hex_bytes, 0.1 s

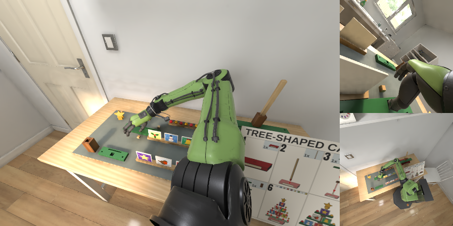R -195 469 419, -47 88 -1, -70 -38 -61, 62, tips 13 8 124, 24 85 126, 6 85 126, -10 40 66. Base. Head -60 39. Camera 511, 0 63 78, 100 0 0

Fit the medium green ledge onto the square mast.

8008008008008008005EF80D80C80F800800800800800800800800800800800800800800
